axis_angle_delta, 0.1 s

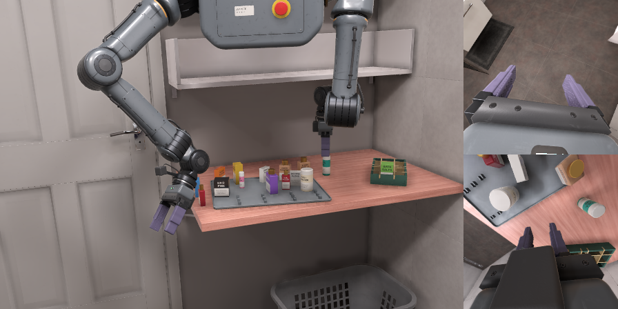R 321 -193 131, 0 -1 -100, 100 -9 0, 35. L -204 271 53, -59 33 -74, 70 67 -26, 94. Base. Camera -1236 -111 536, 95 17 -25, 16 -99 -4

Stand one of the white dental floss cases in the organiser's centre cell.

right position: -0.7 5.1 -0.1; rotation: 0.35 0.07 0.93 1.6
